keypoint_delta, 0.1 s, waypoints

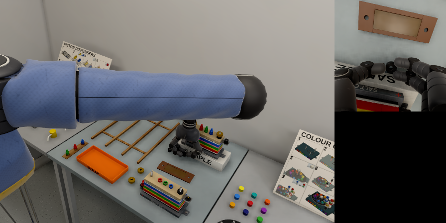R 149 912 980, 0 100 0, -93 0 37, 14, tips 0 -20 158, 15 17 160, -15 16 160. Base. Camera 948, 4 56 83, 100 -7 0

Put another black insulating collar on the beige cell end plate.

R490470480496500502504500498t500502500i500500500m500498499 B500500500
